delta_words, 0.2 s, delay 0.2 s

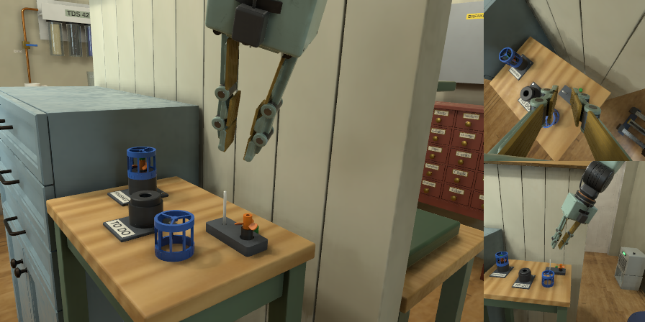R 2 106 538, -13 89 44, 92 28 -28, 30. Camera 276, 1 25 97, 100 -4 0

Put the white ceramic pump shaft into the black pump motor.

R left 18 down 54 away 22 tipaway 5 ccw 30 tipright 15
